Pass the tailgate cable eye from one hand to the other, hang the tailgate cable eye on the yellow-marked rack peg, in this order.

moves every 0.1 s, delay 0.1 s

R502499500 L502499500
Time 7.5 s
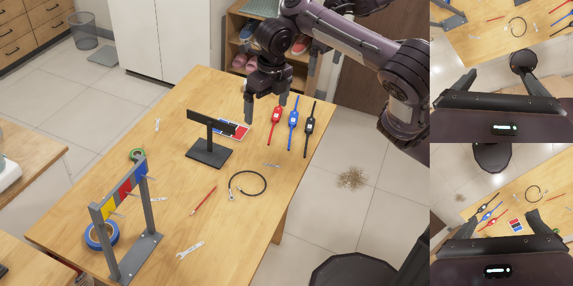C544 R587685534500600500421500439110e670598525 L531669457500600500579500561110e587602405

B500501503
B501505513
B502510525
B502515537
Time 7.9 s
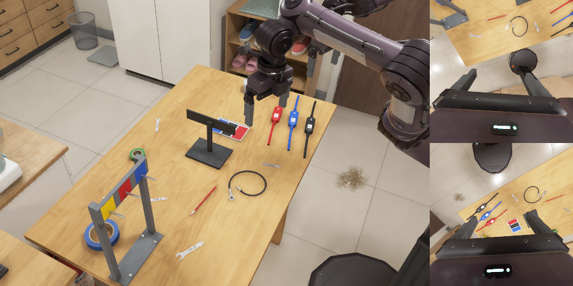C544 R583685530500600500423500436110e665598524 L530668451500600500576500564110e587602401

B503520548
B503524558
B503526565
B503528570
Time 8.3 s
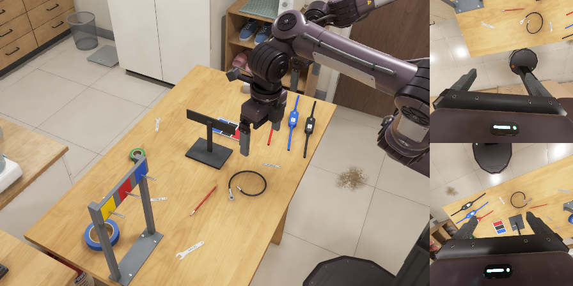C544 R563685508500600500436500424110e646598517 L524669421500600500564500577110e590602382

R504499500 B504529573
B504530574
B503529574
B503528570
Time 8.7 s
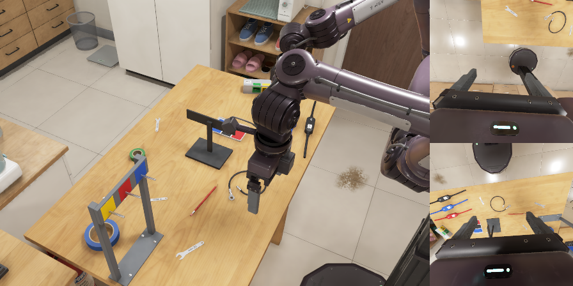C544 R544685475500600500455500411110e623598503 L526669382500600500545500589110e599602359

B503526565
B503523558
B503519548
B503515537
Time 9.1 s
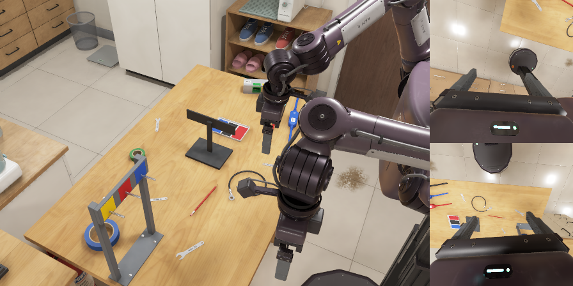C544 R534685446500600501471501404110e607598489 L534669351500600500528499596110e610602342

B502511526
B501506514
hold
hold
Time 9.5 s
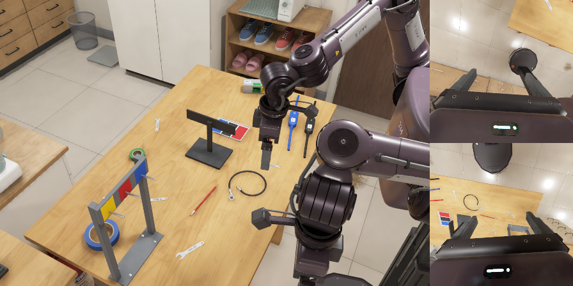C544 R532685438500600500476500403110e603598484 L537669343500600500523500597110e613602338

hold
hold
hold
hold
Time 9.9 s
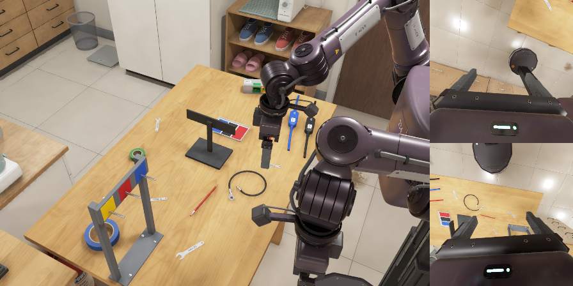C544 R533685439500600500476500403110e603598483 L537668344500600500524500597110e613602338

hold
hold
hold
R501505506500502500500
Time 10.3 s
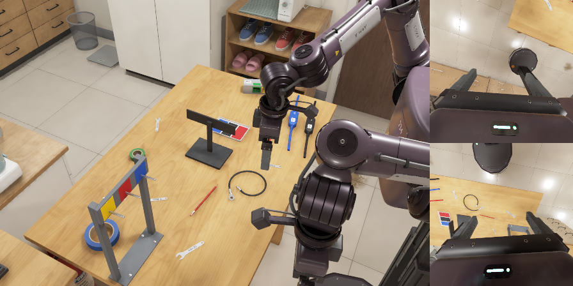C544 R533685438500600500476500403110e603598483 L537669343500600500524500597110e613602338

R499512511501505500500
R497522519502509500500
R494530526503513500500
R493536531504515500500
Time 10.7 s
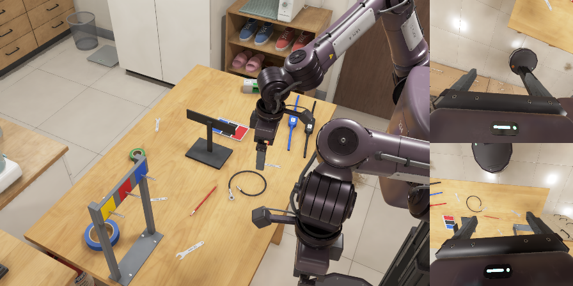C544 R531693444501600502466502406110e601599485 L537669343500600500524500597110e613602338

R493540534504516500497
R492541534504517500500
R492541533504517501487 L502499501
R492541533504516502500e474524513
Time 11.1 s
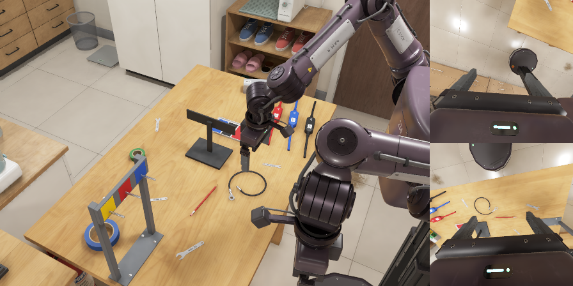C544 R527711459503600508444508418110e592605488 L537669344500600500524500597110e613602338

R492541532503516502477e471529520
R491541532502517502500e471534524
R491542532502517502489e472540526
R491543531502516502500e475544527
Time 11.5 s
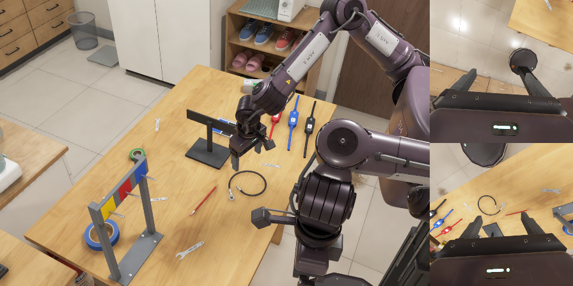C544 R522732475503599512422510438076e578622500 L537669343500600500524500597110e613602338

R491543529501516502494e479547527
R492544527500517503500e484547526
R492545525499517503500e488549524
R492546523497517503500e492547521
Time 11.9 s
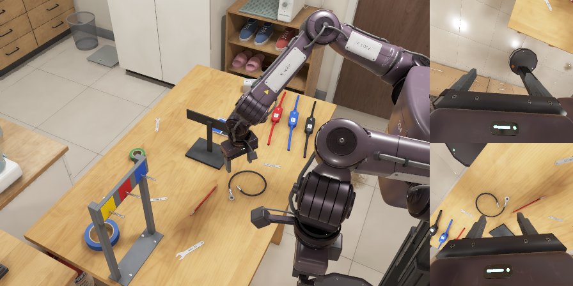C544 R517752487503599511409508460070e571642512 L537669343500600500524500597110e613602338

R493547521496516503500e496545518
R493544517495515503500e499543516
R495539511494513503500
R497528507495510503500
